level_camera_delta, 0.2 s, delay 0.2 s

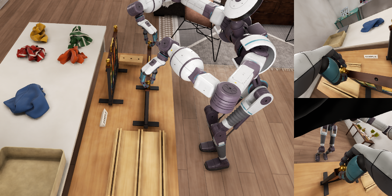R 62 1058 1733, 0 100 2, 81 1 -59, 18, tips 21 38 153, 33 77 154, 8 76 154. L 53 1058 1293, 1 100 0, 82 0 58, 18, tips 21 -38 153, 34 -77 154, 9 -75 154. Base. Camera 1453, 3 67 74, 100 -4 0

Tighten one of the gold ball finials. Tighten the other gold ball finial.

R502499500499593500485t502521494i499490497m500491497 L499498498500591501485t503480494i499509497m500508497 B500500500
